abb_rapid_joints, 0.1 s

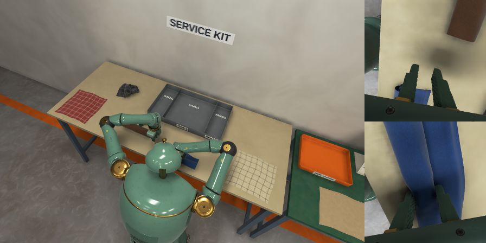R joints 135 9 -106 122 -110 84 -3, 416 1 18, 22 0 -97, 97 -3 22, 32. L joints 121 51 -83 123 148 -124 24, 455 207 89, 1 1 -100, 100 -4 1, 22. Torso joints 156. Base. Camera -241 -193 1287, 59 18 -78, 37 -93 7
T_ROB_R: MoveAbsJ [135.3,9.3,-106.4,122.2,-109.5,84.3,-2.6], vmax, fine, tool0;
T_ROB_R: g_MoveTo 32.4;
T_ROB_L: MoveAbsJ [120.8,51.3,-83.4,122.5,148.3,-124.0,24.0], vmax, fine, tool0;
T_ROB_L: g_MoveTo 22.4;
Set_torso [155.6];
Set_base [0.0,0.0,0.0];

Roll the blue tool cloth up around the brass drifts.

T_ROB_R: MoveAbsJ [135.1,9.3,-106.7,121.9,-109.6,84.1,-2.8], vmax, fine, tool0;
T_ROB_R: g_MoveTo 25.9;
Set_base [0.0,0.1,0.0];
